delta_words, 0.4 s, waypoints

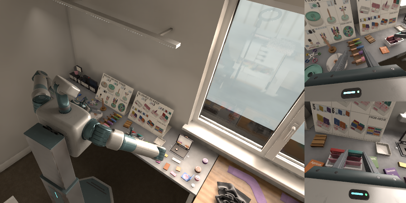R 20 1492 1230, 44 60 67, 84 0 -55, 57. L -372 1374 1399, 63 64 43, 63 -11 -77, 60. Base. Camera 1560, 6 65 75, 100 -9 0

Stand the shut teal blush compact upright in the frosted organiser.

R down 5 close 10 L right 0 B500500500
